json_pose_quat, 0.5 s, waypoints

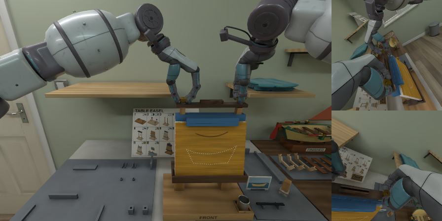R 758 -260 1253, 0 -1 -100, 94 -34 0, 19, tips 21 39 153, 34 77 155, 9 78 154. L 757 -58 1250, 3 1 -100, -19 98 0, 20, tips 22 -38 153, 34 -78 154, 9 -79 154. Base. Head 0 20. Camera 242 0 1389, 94 0 -34, 0 -100 0
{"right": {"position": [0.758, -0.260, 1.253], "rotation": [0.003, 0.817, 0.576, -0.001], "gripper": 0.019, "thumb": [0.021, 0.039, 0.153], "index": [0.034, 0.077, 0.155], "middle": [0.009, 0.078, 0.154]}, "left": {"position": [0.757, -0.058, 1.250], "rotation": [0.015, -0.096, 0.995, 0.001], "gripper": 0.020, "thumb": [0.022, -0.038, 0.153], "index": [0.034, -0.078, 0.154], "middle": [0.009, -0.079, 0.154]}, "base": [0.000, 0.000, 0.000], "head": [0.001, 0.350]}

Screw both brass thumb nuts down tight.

{"right": {"position": [0.759, -0.261, 1.254], "rotation": [0.011, 0.975, 0.224, 0.000], "gripper": 0.004, "thumb": [0.024, 0.057, 0.147], "index": [0.032, 0.067, 0.152], "middle": [0.008, 0.070, 0.151]}, "left": {"position": [0.757, -0.060, 1.250], "rotation": [0.013, 0.289, 0.957, 0.002], "gripper": 0.005, "thumb": [0.023, -0.058, 0.147], "index": [0.033, -0.069, 0.151], "middle": [0.009, -0.068, 0.150]}, "head": [-0.002, 0.351]}
